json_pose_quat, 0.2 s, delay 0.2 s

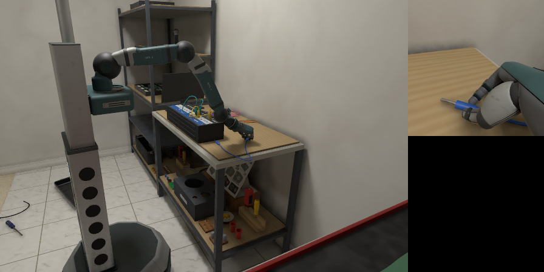R 736 -156 806, 47 33 -82, 61 -79 4, 2, tips 16 33 124, 16 56 125, 6 44 69. Base. Camera -190 -1230 1339, 48 80 -35, 86 -51 0
{"arm": {"position": [0.736, -0.156, 0.806], "rotation": [0.081, -0.900, -0.314, -0.289], "gripper": 0.002, "thumb": [0.016, 0.033, 0.124], "index": [0.016, 0.056, 0.125], "middle": [0.006, 0.044, 0.069]}, "base": [0.000, 0.000, 0.000]}

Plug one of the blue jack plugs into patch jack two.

{"arm": {"position": [0.736, -0.157, 0.806], "gripper": 0.000, "thumb": [0.016, 0.043, 0.122], "index": [0.018, 0.048, 0.122], "middle": [0.006, 0.044, 0.065]}}
